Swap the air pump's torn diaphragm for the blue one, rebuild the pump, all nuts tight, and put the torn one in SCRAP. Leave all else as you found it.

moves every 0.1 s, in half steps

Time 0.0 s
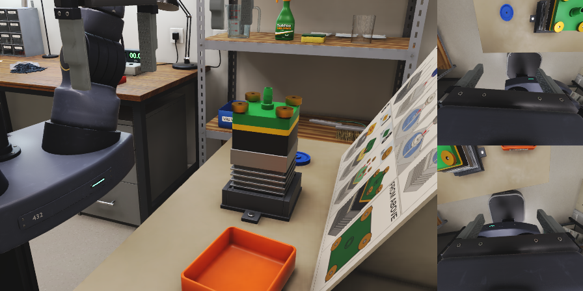C522 R471525365500600500454500411110e395454348 L507515428500600500454500411110e451455482

R498498501500500500486 L498498501500500500460
R500504483500498500500 L500502487500530500460
R503512454500496500500 L503506467500574500460
R506518428500494500500 L506508453500600500500
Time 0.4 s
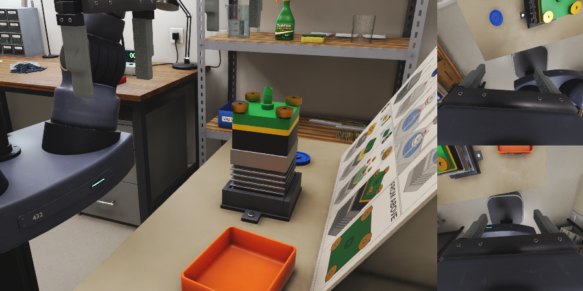C522 R471527359500600500456500410096e395454348 L508516423500600500425500434094e453455480

R509522407500492500500 L507508449499608498460
R510526398500492500500 L507508450499608498460
R507526397499492498500 L506508451500610500461
R508522410499494498500 L506508451500610500500
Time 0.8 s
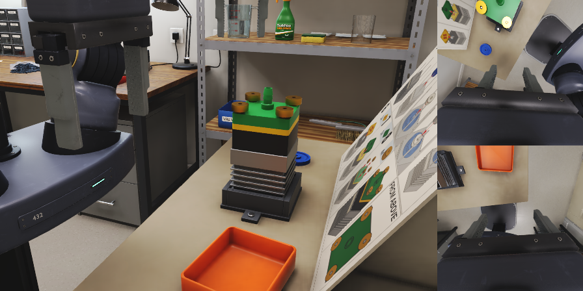C522 R474533337500600500462500408096e397456344 L510518412500600500401500511047e460456474

R506518428498494501500 L506508451500612500500
R503510456 L506510453500608500500
R500504483 L506510453498608501500
R497500499499500498500 L506510453497610499500
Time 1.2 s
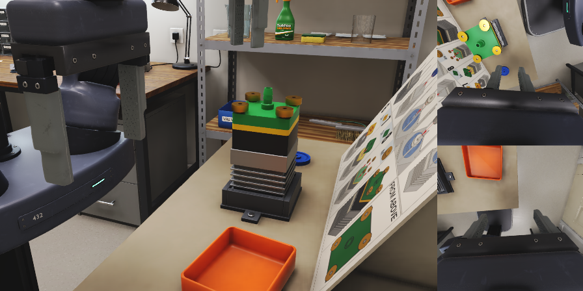C522 R475535328499600500464500407096e400457342 L512520402499600500434499575034e468458467

L506512453499610498500
L505516456499608498500
L506522457500610500500
L505524473500580500500
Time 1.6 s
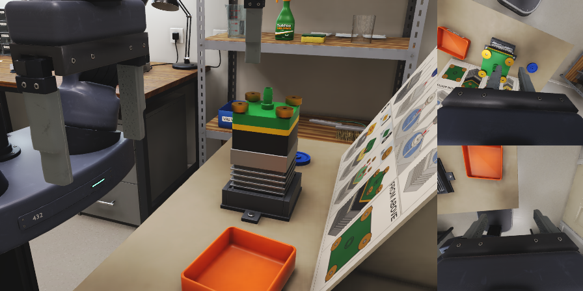C522 R475535328500600500464500407096e399457342 L514524391500600501519499598034e476462461

L500526489500534500500
L497518499
hold
L499500503
hold
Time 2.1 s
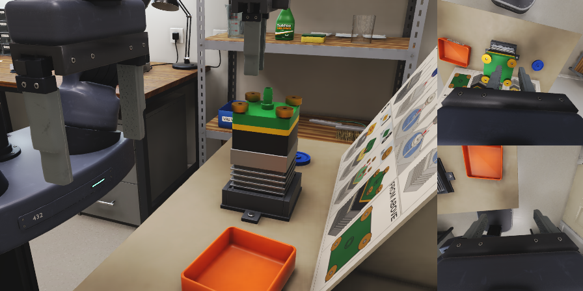C522 R475535329500600500464500407096e399457342 L514528391500600501527499596034e478464460

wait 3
R499496503 L496498501
hold
hold
L497498503
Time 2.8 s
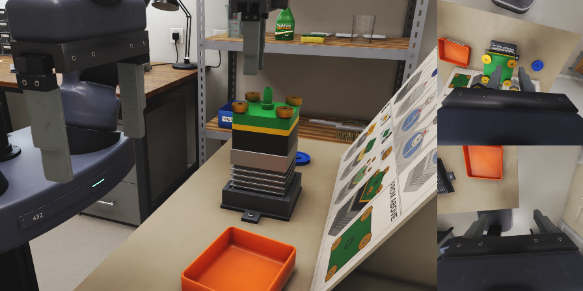C522 R475535329500600500464500407096e399457342 L514528391500600501526500596034e478463460

L498500507
L499506509
L498516507
L499526503
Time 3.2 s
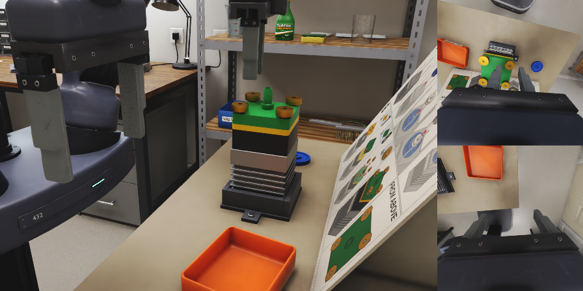C522 R475535329500600500464500407096e399457342 L514530392500600501526500596034e478463461

L498534501
L498536501
L499530503
L499518503499502498466
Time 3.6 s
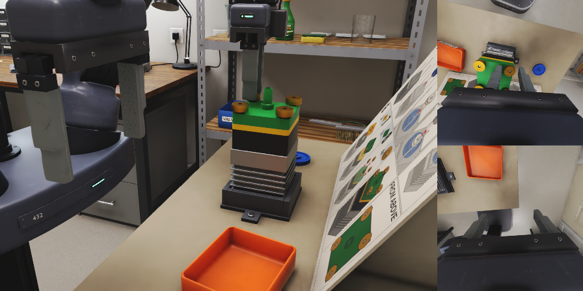C522 R475535329500600500464500407096e399457342 L514537392500600501526499596034e479464461

L498508501
L498500501500500500500
hold
hold
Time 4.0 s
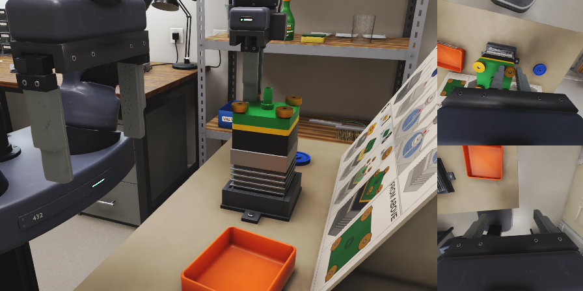C522 R475535329500600500464500407096e399457342 L514538392500600500527500596023e479464461

hold
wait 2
L498500501500454500500
L498500501500406500500
L499500503500392500500
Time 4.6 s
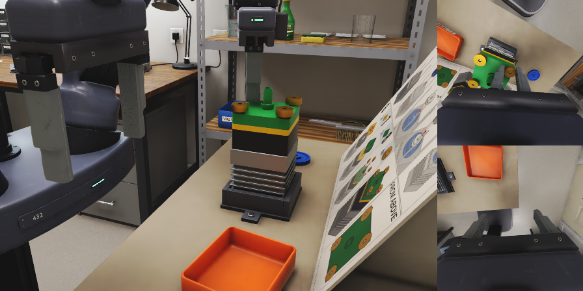C522 R475535329500600500464500407096e399457342 L514538392500600500493500600023e478463460

L499500503500390500500
L499500503500392500500
L497500503500388500500
L497500503500390500500
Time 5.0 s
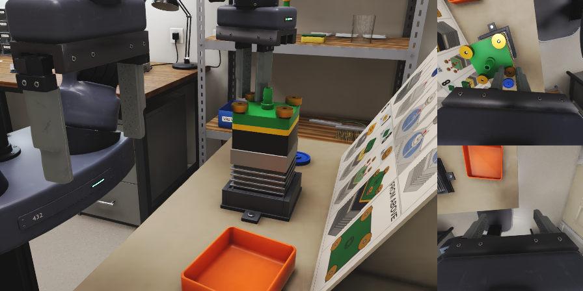C522 R475535329500600500464500407096e399457342 L514538391500600500428500570023e475462457

L497500503500392500500
L498500505500392500500
L498500505500390500500
L496500506500388500500
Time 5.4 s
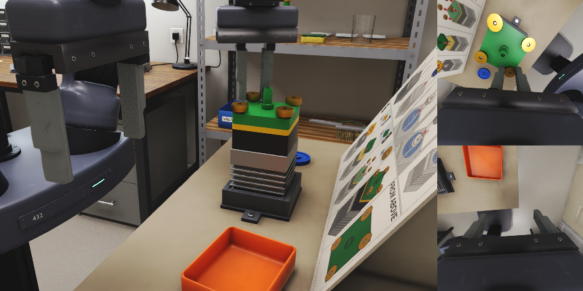C522 R475535329500600500464500407096e399457342 L514538391500600500401500483023e472460455

L495500504500390500500
L495500504501390502500
L495500504501390502500
L495500504501390502500
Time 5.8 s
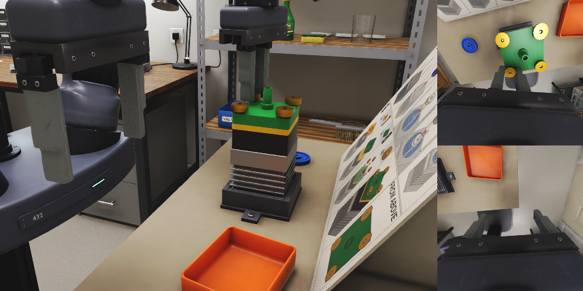C522 R475535329500600500464500407096e399457342 L514538392500600500448500415023e468458453

L495500504501392502500
L494500502501390502500
L494500502501392502500
L494500502500392500500
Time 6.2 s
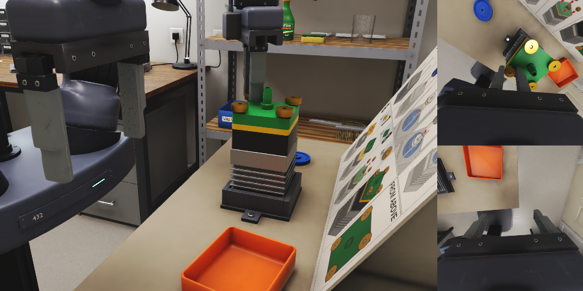C522 R475535329500600500464500407096e399457342 L514538392500600500528500404023e465457449

L496500501500392500500
L496500501498392501500
L496500499498390501500
L496500499498390501500
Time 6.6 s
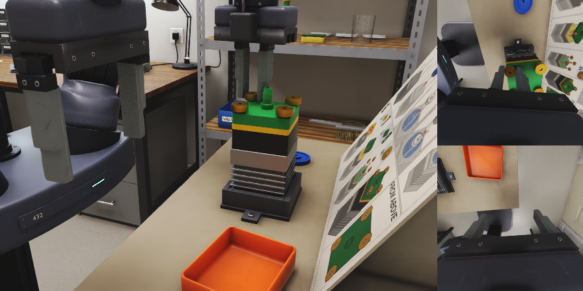C522 R475535329500600500464500407096e399457342 L514538392500600500590500456023e461457446

L496500499500398500510
L497500499500436500508
L497500499498476501500
hold
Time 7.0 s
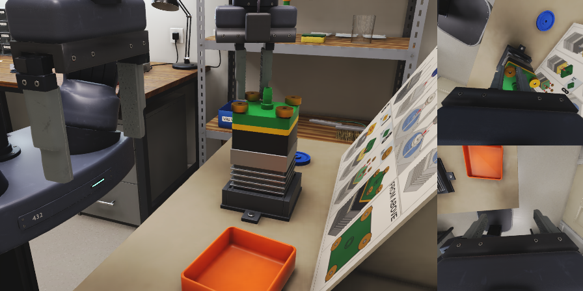C522 R475535329500600500464500407096e399457342 L514538392500600500600500504030e459456443

hold
hold
L499498503500510500500
L499498503500550500500
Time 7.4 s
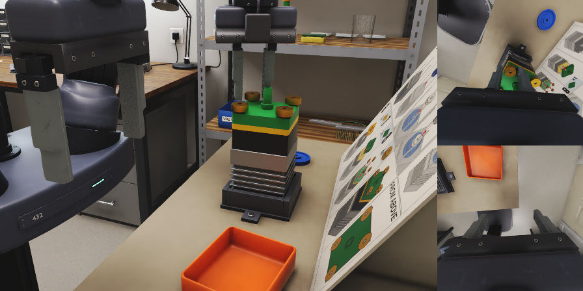C522 R475535329500600500464500407096e399457342 L514538392500600500600500501031e459456443

L499498503500594500500
L499498503499616498500
L498498501499618498500
L498500501500620500500
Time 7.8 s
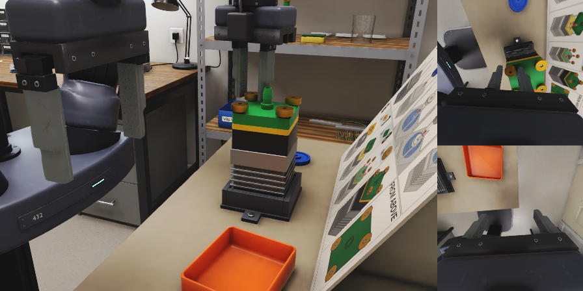C522 R475535329500600500464500407096e399457342 L514538392500600500571500429031e463457448

L498500501500618500500
L499498503500614500500
L499498503500616500500
L498498501500618500500
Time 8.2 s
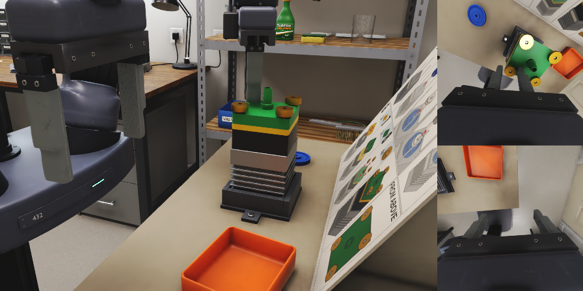C522 R475535329500600500464500407096e399457342 L514538392500600500489500401031e467458451

L498498501500616500500
L498500501499616498500
L498500501499616498500
L499498503500618500500
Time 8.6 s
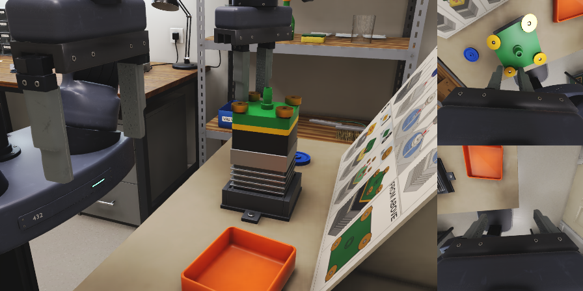C522 R475535329500600500464500407096e399457342 L514538392500600500415500447031e470459455

L499498503502616499500
L498500501500616500500
L498500501500616500500
L499500503500618500500
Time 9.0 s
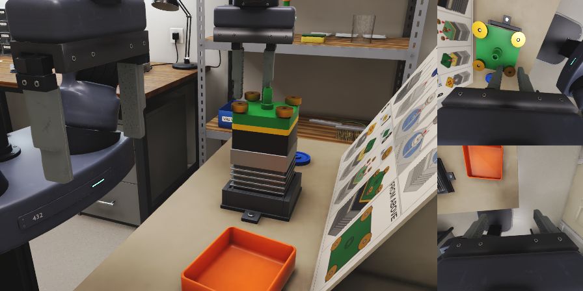C522 R475535329500600500464500407096e399457342 L514538392499600500403499522031e474461457

L498498501499616498500
L498498501499618498500
L499498503500618500500
L499500503500618500500
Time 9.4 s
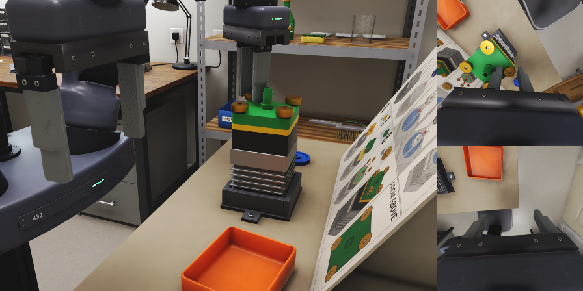C522 R475535329500600500464500407096e399457342 L514538392500600500467500594031e477463460

L498500501500616500500
L498498501500618500500
L498498501500610500469
L498500501500566500500
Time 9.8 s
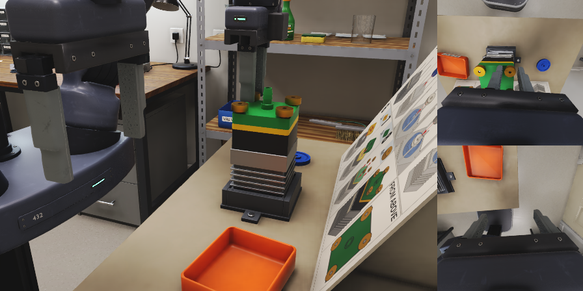C522 R475535329500600500464500407096e399457342 L514538392500600500551500586031e481466462

L498500501499522498500
hold
L498498501500500500500
hold
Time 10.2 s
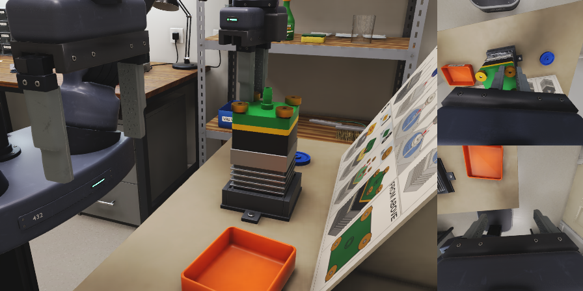C522 R475535329500600500464500407096e399457342 L514538392500600500559500580022e482466462

L498498501500492500500
L498498501500450500500
L498498501500406500500
L498498501500386500500
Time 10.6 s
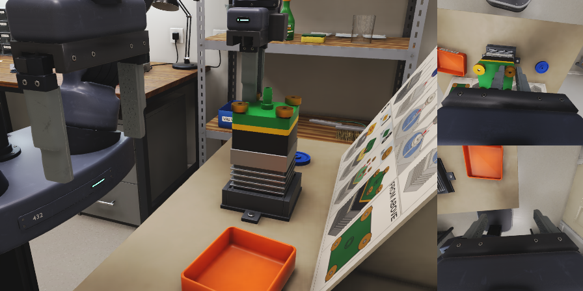C522 R475535329500600500464500407096e399457342 L514538392500600500526500597022e480465461

L498498501500384500500
L498498501500382500500
L498498501500384500500
L498498501500384500500
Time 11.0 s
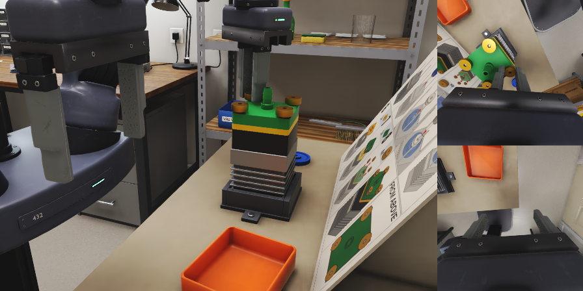C522 R475535329500600500464500407096e399457342 L514538392500600500442500582022e476462459

L499498503500380500500
L499498503500382500500
L499498503500382500500
L496498501500380500500
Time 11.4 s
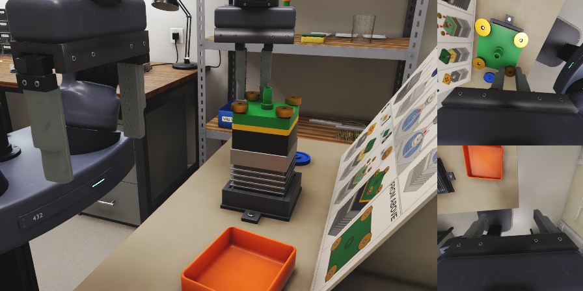C522 R475535329500600500464500407096e399457342 L514538392500600500401500516022e473460456

L498498501500382500500
L498498501500382500500
L498498501500382500500
L498498501500382500500
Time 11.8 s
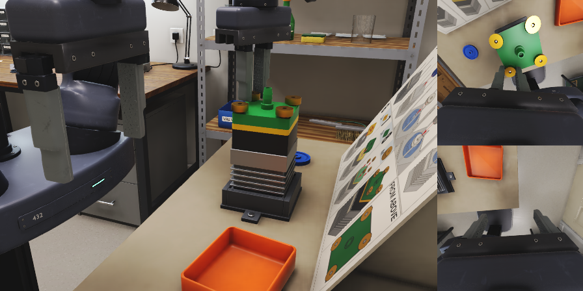C522 R475535329500600500464500407096e399457342 L514538392500600500426500433021e469459454

L498498501500380500500
L498498501500384500500
L498498501500382500500
L498498501500380500500
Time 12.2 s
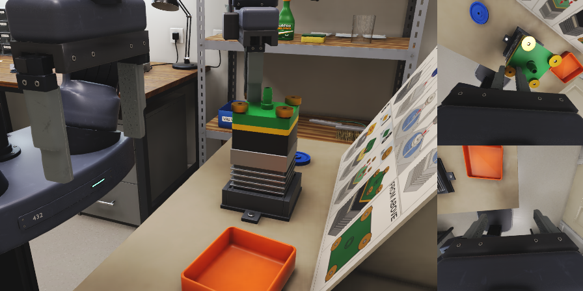C522 R475535329500600500464500407096e399457342 L514538392500600500507500400021e466458450

L498498501500384500500
L499498503500382500500
L499498503500384500500
L499498503500382500500
